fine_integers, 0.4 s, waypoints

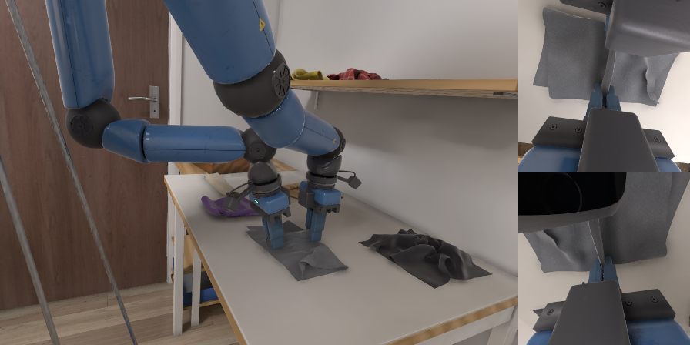R 554 69 23, 0 0 -100, -3 100 0, 7. L 449 67 24, 28 0 -96, 3 -100 1, 11. Base. Camera 134 -460 336, 43 87 -25, 90 -42 8
55376,6928,2277,-505,31408,49,658,44893,6748,2412,31042,533,4385,1067,0,0,0

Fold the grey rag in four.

55401,6911,2900,-439,31417,54,172,44922,6784,3154,31085,551,4161,600,-1,-30,-3
